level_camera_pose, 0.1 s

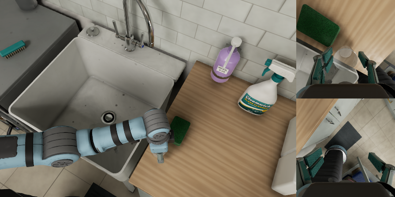R 136 654 -178, 0 100 0, 28 0 -96, 120. L 43 763 218, 9 100 1, 5 0 -100, 74. Camera 1709, 0 88 48, 100 0 0
R534663205500600500528500404120 L511691304509600501505500400074

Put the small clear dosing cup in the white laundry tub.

L511691305509600501505500400055
